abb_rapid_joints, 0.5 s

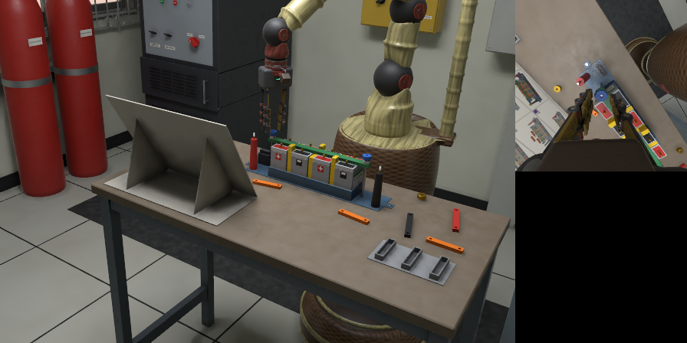R joints 35 -6 29 106 0 50 96, 415 -260 157, -1 -1 -100, -76 65 0, 35. Torso joints 186. Base. Camera 1799 413 713, -80 -42 -42, -47 88 2
MoveAbsJ [34.8,-6.4,29.3,106.3,-0.2,50.1,95.7], vmax, fine, tool0;
g_MoveTo 35.0;
Set_torso [186.0];
Set_base [0.0,0.0,0.0];

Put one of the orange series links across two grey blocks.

MoveAbsJ [27.0,0.3,27.9,99.0,-0.1,52.0,64.6], vmax, fine, tool0;
Set_base [0.0,0.1,0.0];
